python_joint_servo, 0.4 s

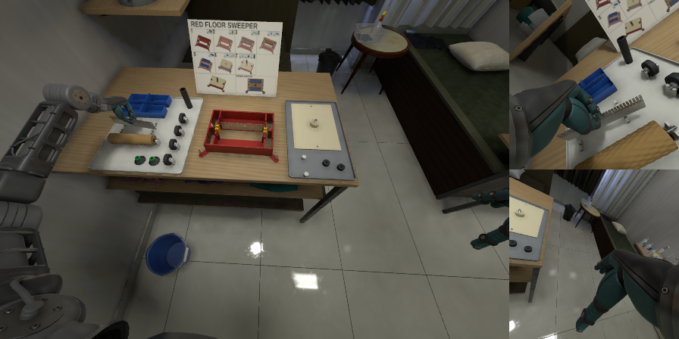R joints 107 92 -89 128 -108 83 -128, 450 -409 1077, -1 0 -100, 96 -29 -1, 96, tips 15 -12 123, 21 106 124, 4 106 125, -13 107 122. L joints 24 70 -10 72 66 -61 1, 553 675 922, 0 1 -100, -97 -26 -1, 0, tips 14 -38 124, 24 -51 126, 6 -54 125, -10 -41 57. Torso joints 298. Base. Head 19 61. Camera 222 21 1444, 45 15 -88, 32 -95 0
right.servo_j([1.874, 1.603, -1.556, 2.228, -1.893, 1.440, -2.229])
right.gripper.move(0.096)
right.move_thumb(0.015, -0.012, 0.123)
right.move_index(0.021, 0.106, 0.124)
right.move_middle(0.004, 0.106, 0.125)
right.move_ring(-0.013, 0.107, 0.122)
left.servo_j([0.411, 1.220, -0.167, 1.261, 1.159, -1.063, 0.023])
left.gripper.move(0.000)
left.move_thumb(0.014, -0.038, 0.124)
left.move_index(0.024, -0.051, 0.126)
left.move_middle(0.006, -0.054, 0.125)
left.move_ring(-0.010, -0.041, 0.057)
torso.move(0.298)
base.move(0.000, 0.000, 0.000)
head.move(0.324, 1.071)

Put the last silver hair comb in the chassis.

left.servo_j([0.454, 1.185, -0.226, 1.527, 1.012, -1.175, 0.311])
left.move_thumb(0.016, -0.046, 0.122)
left.move_index(0.023, -0.047, 0.125)
left.move_middle(0.005, -0.050, 0.124)
left.move_ring(-0.010, -0.043, 0.056)
